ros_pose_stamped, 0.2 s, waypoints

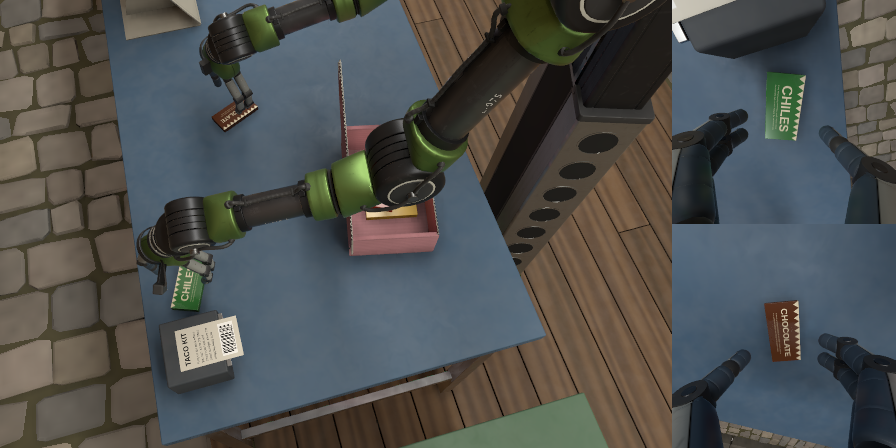R 580 -110 79, 0 0 -100, -71 70 0, 74, tips 0 -46 146, 12 45 146, -12 45 147. L 619 316 78, 0 0 -100, 100 -4 0, 78, tips 0 48 146, 12 -47 147, -12 -47 147. Base. Camera 304 684 1105, 2 -43 -90, -100 -5 0
right_pose: {position: {x: 0.5805, y: -0.1095, z: 0.0788}, orientation: {x: 0.384, y: -0.923, z: 0.001, w: 0.000}}
right_gripper: {position: 0.0740}
right_thumb: {thumb_x: 0.0000, thumb_y: -0.0459, thumb_z: 0.1455}
right_index: {index_x: 0.0115, index_y: 0.0454, index_z: 0.1463}
right_middle: {middle_x: -0.0115, middle_y: 0.0449, middle_z: 0.1467}
left_pose: {position: {x: 0.6193, y: 0.3158, z: 0.0781}, orientation: {x: 0.721, y: 0.693, z: 0.000, w: 0.000}}
left_gripper: {position: 0.0782}
left_thumb: {thumb_x: 0.0000, thumb_y: 0.0481, thumb_z: 0.1457}
left_index: {index_x: 0.0115, index_y: -0.0471, index_z: 0.1466}
left_middle: {middle_x: -0.0115, middle_y: -0.0474, middle_z: 0.1466}
base: {forward: 0.0000, left: 0.0000, turn_left: 0.000}

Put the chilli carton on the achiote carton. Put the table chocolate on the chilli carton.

right_pose: {position: {x: 0.5813, y: -0.1090, z: 0.0551}, orientation: {x: 0.384, y: -0.923, z: 0.000, w: 0.001}}
right_gripper: {position: 0.0743}
right_thumb: {thumb_x: 0.0000, thumb_y: -0.0461, thumb_z: 0.1455}
right_index: {index_x: 0.0115, index_y: 0.0448, index_z: 0.1463}
right_middle: {middle_x: -0.0115, middle_y: 0.0454, middle_z: 0.1465}
left_pose: {position: {x: 0.6152, y: 0.3169, z: 0.0552}, orientation: {x: 0.721, y: 0.693, z: 0.000, w: 0.000}}
left_gripper: {position: 0.0784}
left_thumb: {thumb_x: 0.0000, thumb_y: 0.0483, thumb_z: 0.1457}
left_index: {index_x: 0.0115, index_y: -0.0475, index_z: 0.1466}
left_middle: {middle_x: -0.0115, middle_y: -0.0480, middle_z: 0.1466}
base: {forward: -0.0001, left: 0.0000, turn_left: 0.000}
